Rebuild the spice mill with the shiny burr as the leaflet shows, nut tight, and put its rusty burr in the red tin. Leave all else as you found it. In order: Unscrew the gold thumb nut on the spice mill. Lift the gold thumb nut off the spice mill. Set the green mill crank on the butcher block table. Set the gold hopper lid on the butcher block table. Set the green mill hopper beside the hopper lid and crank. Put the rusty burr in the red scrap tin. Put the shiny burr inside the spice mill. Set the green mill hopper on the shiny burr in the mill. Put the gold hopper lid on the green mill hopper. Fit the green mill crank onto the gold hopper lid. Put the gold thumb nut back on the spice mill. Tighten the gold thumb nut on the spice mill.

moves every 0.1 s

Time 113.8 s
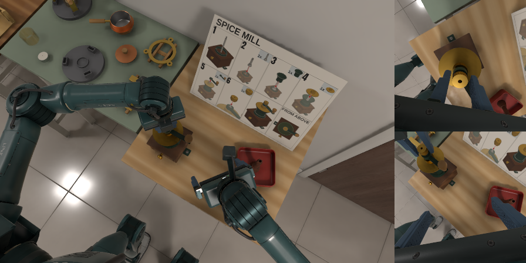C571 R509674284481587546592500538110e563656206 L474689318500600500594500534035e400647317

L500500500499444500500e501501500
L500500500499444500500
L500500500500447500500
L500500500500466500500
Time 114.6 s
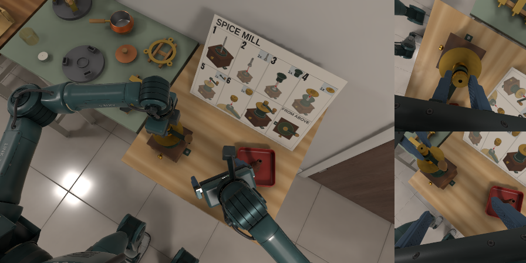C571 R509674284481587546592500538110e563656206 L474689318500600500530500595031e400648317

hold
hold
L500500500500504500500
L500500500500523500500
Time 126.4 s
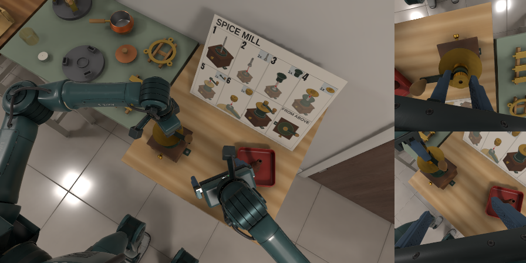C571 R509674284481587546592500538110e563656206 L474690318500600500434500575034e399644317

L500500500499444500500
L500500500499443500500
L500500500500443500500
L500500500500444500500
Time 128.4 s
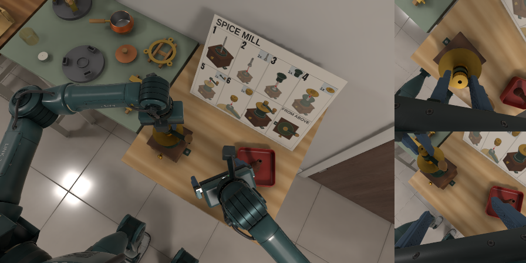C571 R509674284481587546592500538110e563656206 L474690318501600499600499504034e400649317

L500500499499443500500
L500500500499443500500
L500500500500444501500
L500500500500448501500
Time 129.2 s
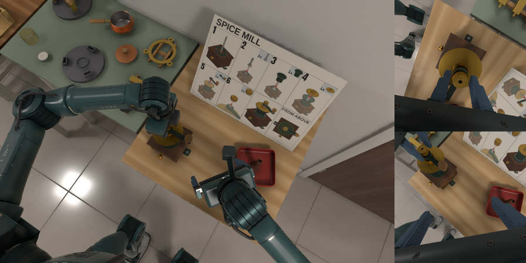C571 R509674284481587546592500538110e563656206 L474690318500600500529500596034e401651316

hold
hold
hold
L500500500500504500500
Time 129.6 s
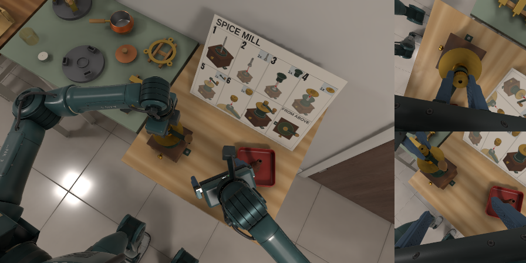C571 R509674284481587546592500538110e563656206 L474690318500600500529500596024e401651316

L500500500500523500500
L500500500500544500500
L500500500500554500500
L500500500500556500500
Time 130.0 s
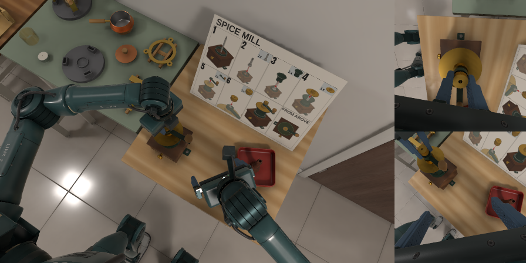C571 R509674284481587546592500538110e563656206 L474690317500600500573500568024e400650317

L500501500500557500500
L500501500500557500500
L500501500501556500500
L501501500501556500500
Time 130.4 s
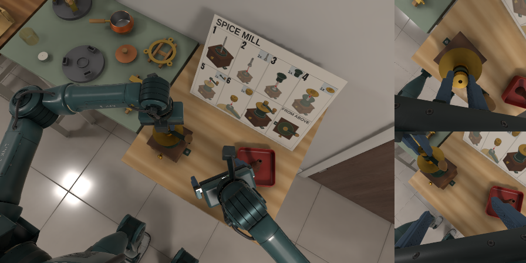C571 R509674284481587546592500538110e563656206 L474690317500600500600500492024e400649317

L501501500500557500500
L501501500500557500500
L501501500500557500500
L501501500500557500500
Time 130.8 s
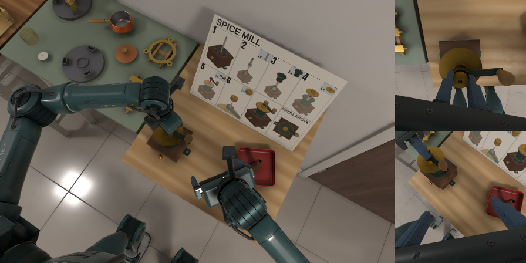C571 R509674284481587546592500538110e563656206 L474690317500600499561500421024e400648317

L501501500500556499500
L501501500500556499500
L501501500501557500500
L501501500500557500500
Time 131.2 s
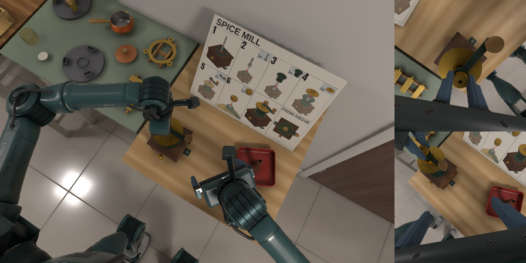C571 R509674284481587546592500538110e563656206 L474690318500600500483500401024e400647317

L501501500500556499500
L501501500500556499500
L501501499500557500500
L501501499501557500500
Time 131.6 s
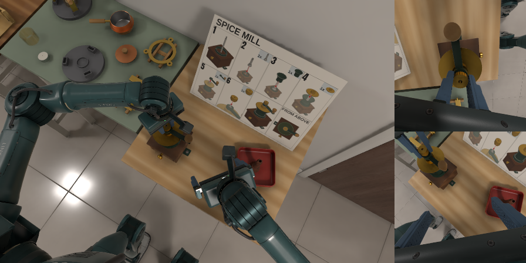C571 R509674284481587546592500538110e563656206 L474690318500600499422500437024e399646317

L501501499500557500500
L501501499500557500500
L501501499500556499500
L501501499500556499500
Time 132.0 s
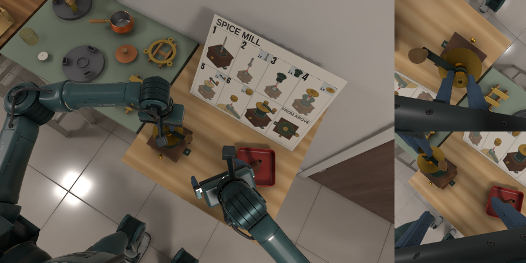C571 R509674284481587546592500538110e563656206 L474690318500600500401500515024e399645317

L501501499500557500500
L501501499500557500500
L500501499500557499500
L500501499500553499500
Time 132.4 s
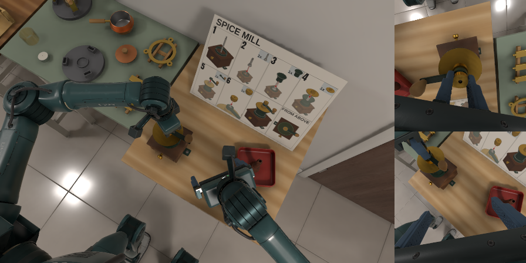C571 R509674284481587546592500538110e563656206 L474690318500600500453500588024e399645317

L500501499500533500500
L500501500500513500500
hold
hold
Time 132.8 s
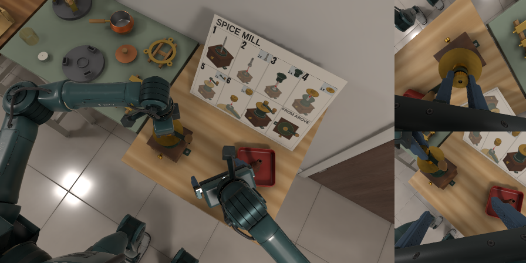C571 R509674284481587546592500538110e563656206 L474690318500600500482500598024e399645317

L500501500500499500510
hold
hold
hold
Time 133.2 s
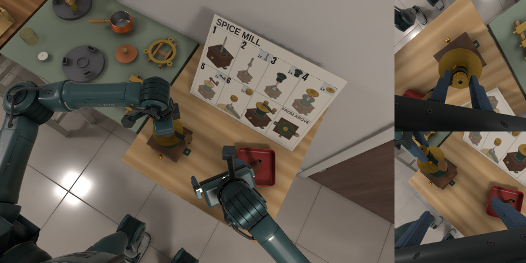C571 R509674284481587546592500538110e563656206 L474690318500600500481500598034e399645317

L500499500500496500500
L500499500500477500500
L500500500500457500500
L500500500500446500500
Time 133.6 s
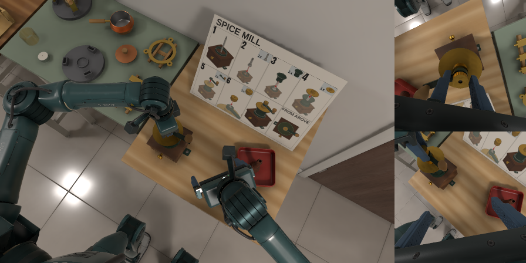C571 R509674284481587546592500538110e563656206 L474690318500600500451500587034e399645317

L500500500500444500500
L500500500499444500500
L500500500499444500500
L500500500500444500500
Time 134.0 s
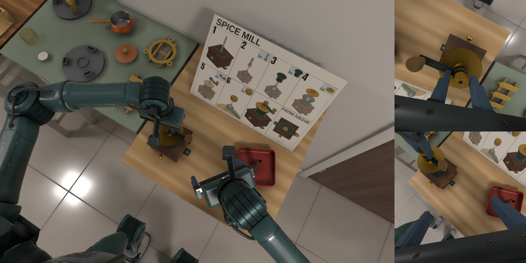C571 R509674284481587546592500538110e563656206 L474690318500600499403500524034e399646317

L500500500500444500500e500499500
L500500500500445500500
L500500500500444500500
L500500500500444500500
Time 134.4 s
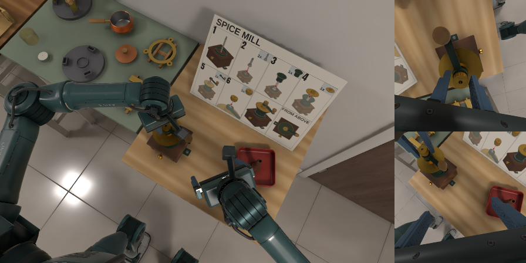C571 R509674284481587546592500538110e563656206 L474690318500600500411500454034e400646317

L500500500500444500500
L500500500500444500500
L500500500500444500500
L500500500500445499500
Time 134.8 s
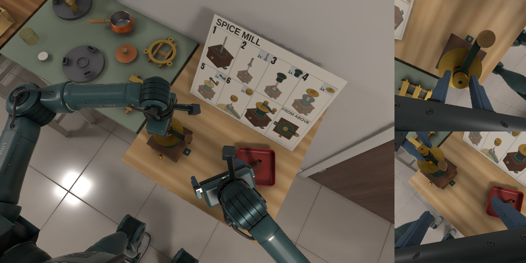C571 R509674284481587546592500538110e563656206 L474690318500600500483500401034e400647317

L500500500500445499500
L500500500499444500500
L500500500499444500500
L500500500500444500500
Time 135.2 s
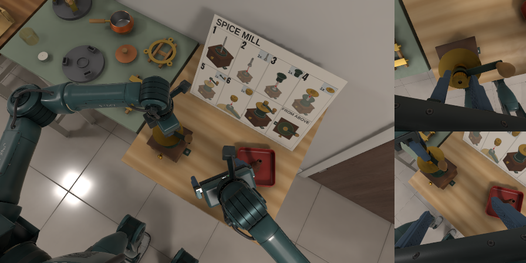C571 R509674284481587546592500538110e563656206 L474690318500600499560499420034e400648317

L500500500500444500500
L500500500500444500500
L500500500499448500500
L500500499499467500500
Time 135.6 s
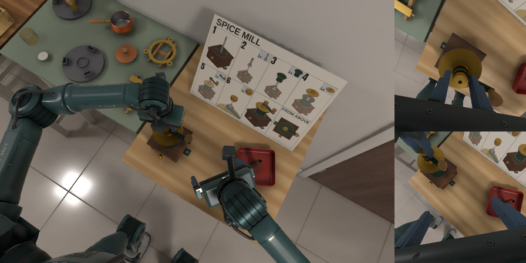C571 R509674284481587546592500538110e563656206 L474690318501600500599499488034e400649317

L500500499500487500500
hold
L500500500500501500481
hold
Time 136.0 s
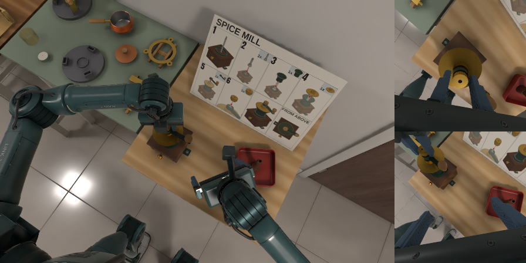C571 R509674284481587546592500538110e563656206 L474690317501600500600499499032e400649317

hold
hold
L501500500500503500500
L501500500500522500500
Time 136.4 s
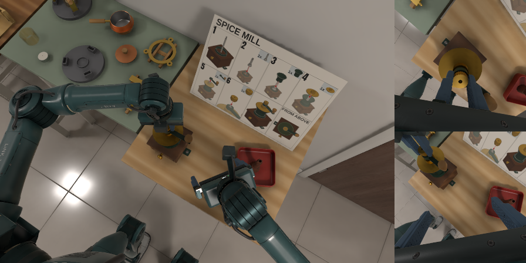C571 R509674284481587546592500538110e563656206 L474690317500600500600500498025e400649317

L501500500500542500500
L501500500500552500500
L501500500501554500500
L501500500501554500500
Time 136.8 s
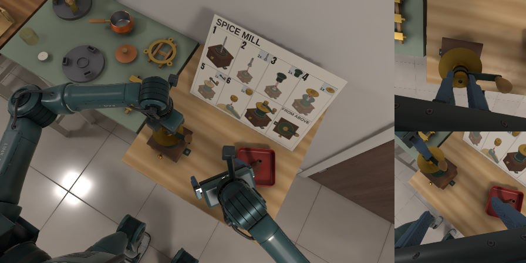C571 R509674284481587546592500538110e563656206 L474690317500600499576499435025e400648317

L501500500501554500500
L501500500501555500500
L501500500501555500500
L501500500501555500500
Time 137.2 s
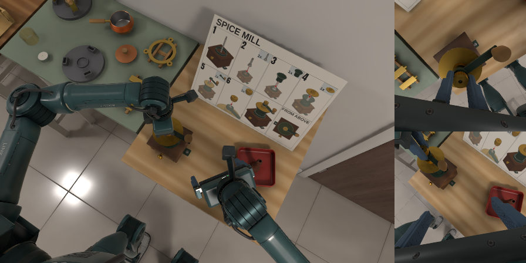C571 R509674284481587546592500538110e563656206 L474690318500600499507499400025e400647317

L501500500501554500500
L501500500500554499500
L501500500500555499500
L501500499501555499500
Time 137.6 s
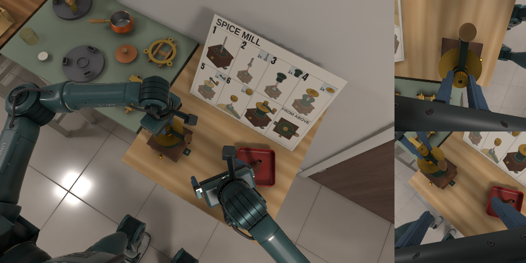C571 R509674284481587546592500538110e563656206 L474690318500600499434499425025e399646317

L501500499501554499500
L501500499500554500500
L501500499500553500500
L501500499500549499500
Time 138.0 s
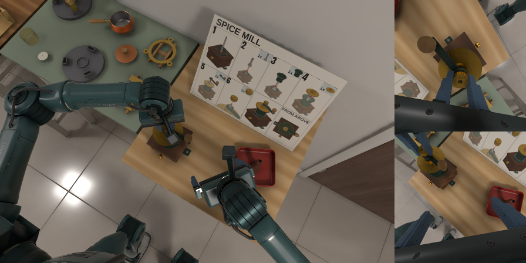C571 R509674284481587546592500538110e563656206 L474690318500600500400500494025e399646317

L501500499500545500500
L501500499500543500500
L501500500500542499500
L501500500500542499500
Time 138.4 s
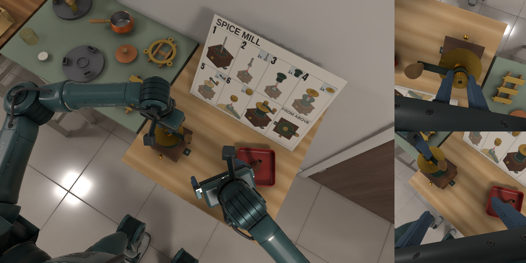C571 R509674284481587546592500538110e563656206 L474690318500600500415500553025e399645317

L501500499500540500500
L500500499500526500500
L500500500500511500500
L501500500
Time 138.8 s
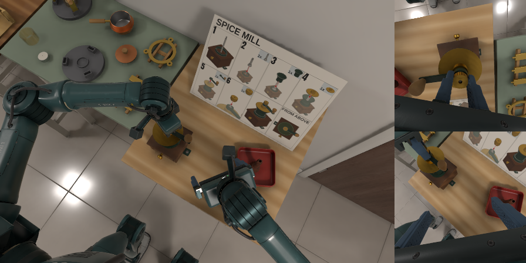C571 R509674284481587546592500538110e563656206 L474690318500600500440500580025e399645317

hold
L501500500500503499500
L501500500500519499500
L500500499500534500500
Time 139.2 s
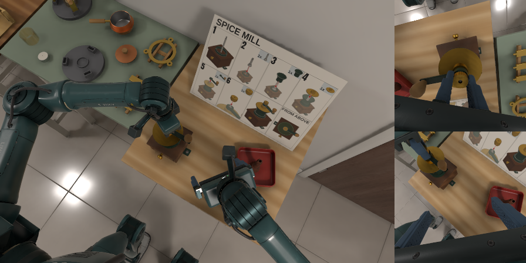C571 R509674284481587546592500538110e563656206 L474690318500600500450501587025e399645317

L500500499500527500500
L500500500500512500500
hold
hold
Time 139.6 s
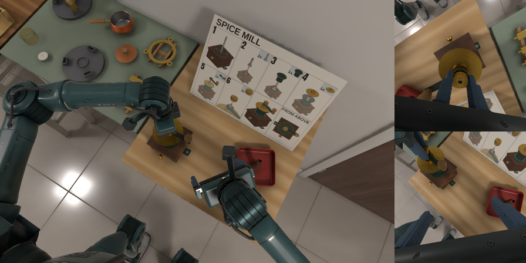C571 R509674284481587546592500538110e563656206 L474690318500600500471500596025e399645317

L500500500500501500517
hold
hold
hold
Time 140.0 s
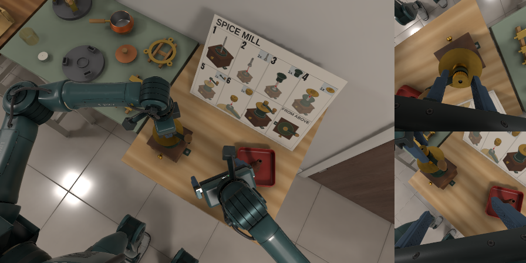C571 R509674284481587546592500538110e563656206 L474690318500600500472500596042e399645317

L500498500
L501489500500498497500
L501478500501495494540
L497467502502492490540
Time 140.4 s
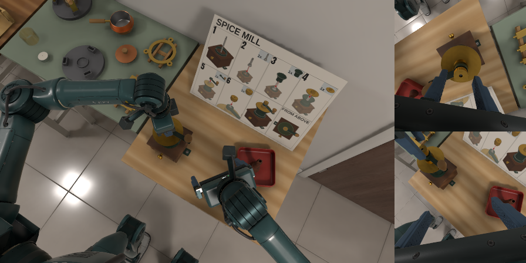C571 R509674284481587546592500538110e563656206 L474686318504600500469501595046e398643317

L492461505502489486540
L480464509502488485540
L469472513501488485540
L459481517501487485537
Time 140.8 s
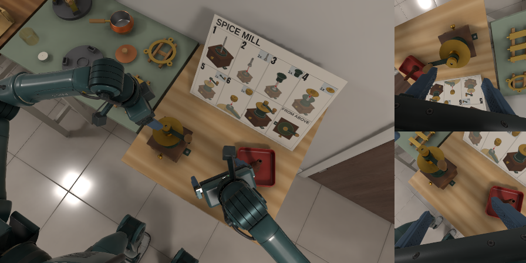C571 R509674284481587546592500538110e563656206 L465670322527596506452508588087e381640317

L453488519502488485500
L453492518502489486500
L457493516501490487500
L467494513501492490500
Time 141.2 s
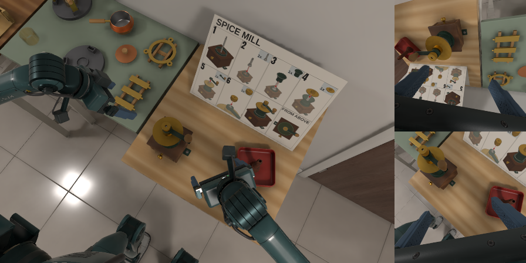C571 R509674284481587546592500538110e563656206 L446666329544588515441516579110e354643307

L477496509501494494500
L489498505
hold
L500501500500500500500
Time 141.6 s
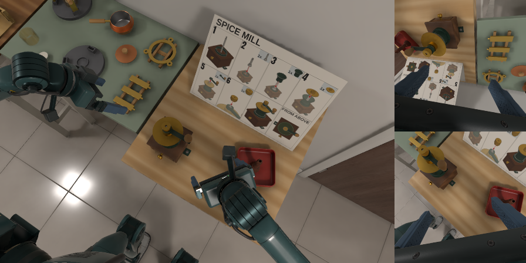C571 R509674284481587546592500538110e563656206 L441665331547587517439518577110e347643302

hold
L500500500
hold
hold
hold
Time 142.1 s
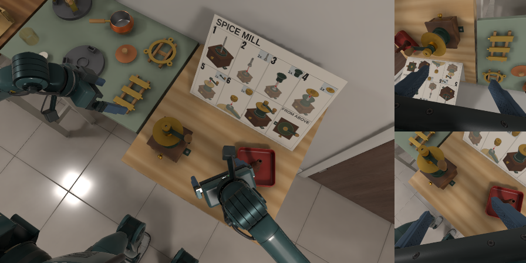C571 R509674284481587546592500538110e563656206 L441665331547587517439518577110e347643302

L501500501
hold
hold
hold
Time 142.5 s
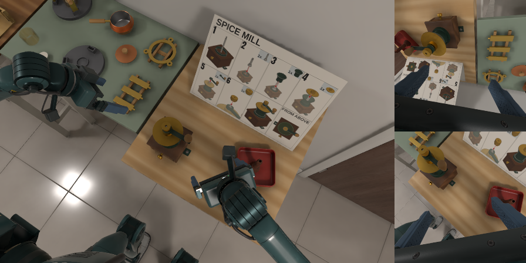C571 R509674284481587546592500538110e563656206 L442665331547587517439518577110e347643303

hold
hold
hold
hold
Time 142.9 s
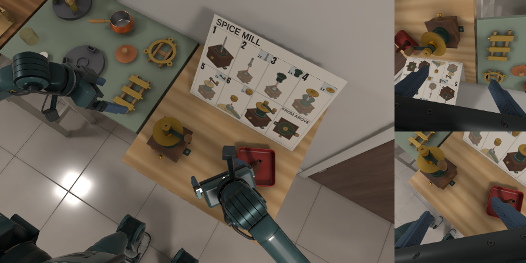C571 R509674284481587546592500538110e563656206 L442665331547587517439518577110e347643303

hold
hold
hold
hold
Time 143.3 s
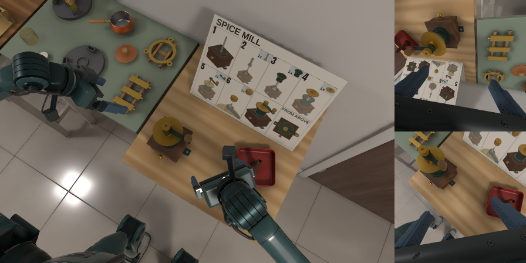C571 R509674284481587546592500538110e563656206 L442665331547587517439518577110e347643303

done
